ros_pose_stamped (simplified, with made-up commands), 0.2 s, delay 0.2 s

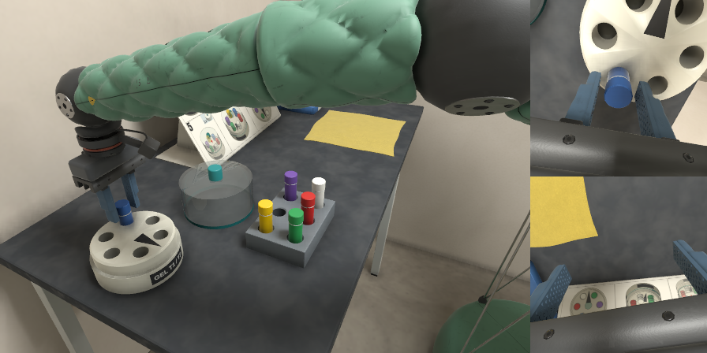R 760 26 228, 0 0 -100, 0 100 0, 110. L 976 521 94, 0 0 -100, 11 99 0, 38. Base. Camera 541 895 474, 32 -78 -53, -93 -37 -3
right_pose: {position: {x: 0.7602, y: 0.0262, z: 0.2284}, orientation: {x: 0.000, y: -1.000, z: 0.001, w: 0.001}}
right_gripper: {position: 0.1100}
left_pose: {position: {x: 0.9758, y: 0.5207, z: 0.0944}, orientation: {x: -0.056, y: -0.998, z: 0.000, w: 0.000}}
left_gripper: {position: 0.0384}
base: {forward: 0.0000, left: 0.0000, turn_left: 0.000}

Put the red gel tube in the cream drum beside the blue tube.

right_pose: {position: {x: 0.7601, y: 0.0261, z: 0.2285}, orientation: {x: 0.000, y: -1.000, z: 0.001, w: 0.001}}
left_pose: {position: {x: 0.9754, y: 0.5207, z: 0.1002}, orientation: {x: -0.056, y: -0.998, z: 0.000, w: -0.001}}
